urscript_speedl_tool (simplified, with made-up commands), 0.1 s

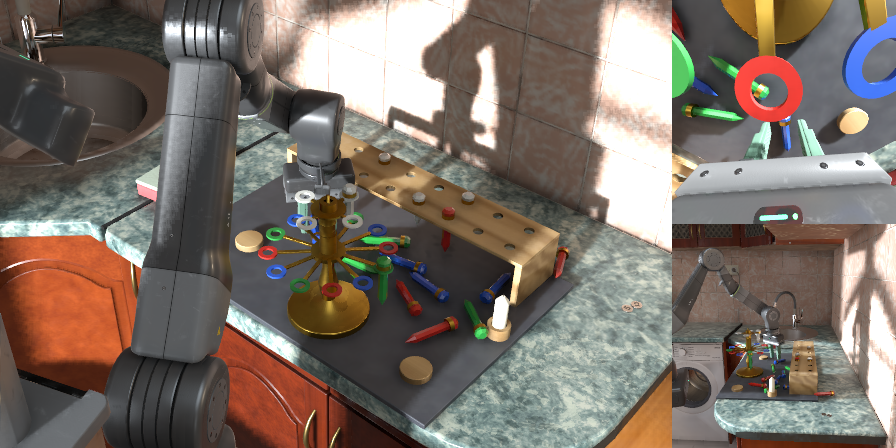R -29 939 1254, -2 99 12, -99 0 -15, 38. Base. Camera 996, 0 60 80, 100 0 0

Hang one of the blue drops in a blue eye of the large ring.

speedl(in_tool([0.008, 0.004, 0.075, 0.00, 0.00, 0.00]), a=5)
rq_move(167)
set_base([0.000, 0.000, 0.00])
